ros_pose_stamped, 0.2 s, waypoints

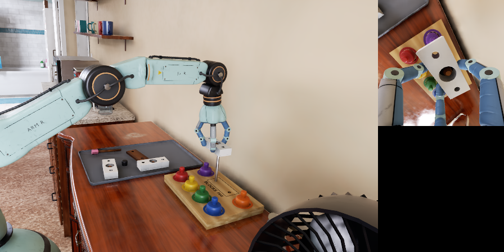R -368 -607 1124, -6 -11 -99, -100 7 6, 56, tips 0 -34 146, 37 21 147, -28 14 145. Base. Camera -712 266 1480, 43 -85 -30, -88 -47 6
pose: {position: {x: -0.3682, y: -0.6066, z: 1.1243}, orientation: {x: 0.683, y: -0.728, z: 0.016, w: 0.060}}
gripper: {position: 0.0557}
thumb: {thumb_x: 0.0000, thumb_y: -0.0338, thumb_z: 0.1457}
index: {index_x: 0.0367, index_y: 0.0206, index_z: 0.1466}
middle: {middle_x: -0.0284, middle_y: 0.0139, middle_z: 0.1453}
base: {forward: 0.0000, left: 0.0000, turn_left: 0.000}

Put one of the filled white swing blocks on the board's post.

pose: {position: {x: -0.3999, y: -0.5902, z: 1.1230}, orientation: {x: 0.682, y: -0.729, z: 0.012, w: 0.061}}
gripper: {position: 0.0412}
thumb: {thumb_x: 0.0000, thumb_y: -0.0270, thumb_z: 0.1442}
index: {index_x: 0.0213, index_y: 0.0101, index_z: 0.1426}
middle: {middle_x: -0.0198, middle_y: 0.0144, middle_z: 0.1433}
base: {forward: 0.0001, left: 0.0000, turn_left: 0.000}
